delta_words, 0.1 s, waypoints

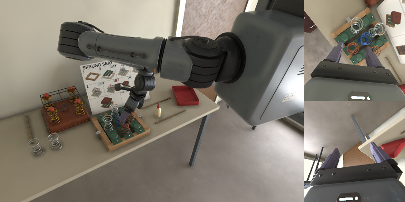R 508 663 814, -13 94 32, -99 -12 -4, 94. L -94 615 672, -42 90 9, 20 0 98, 69. Base. Camera 773, 3 62 78, 100 -5 0

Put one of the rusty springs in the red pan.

R left 1 tipaway 0 L down 38 near 1 B499500500
